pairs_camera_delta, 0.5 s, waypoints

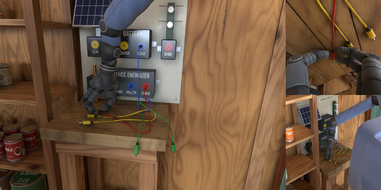R -190 69 838, -26 92 30, -66 6 -75, 23, tips 0 -24 159, 15 23 161, -15 22 160. Camera 1093, 2 -96 -29

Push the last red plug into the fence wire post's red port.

position x=-1 y=+4 z=+2 rotation rx=+0.2 ry=+0.0 rz=+0.0 grip=-1 thumb thumb_x=+0 thumb_y=+0 thumb_z=+0 index index_x=+0 index_y=+0 index_z=+0 middle middle_x=+0 middle_y=+0 middle_z=+0
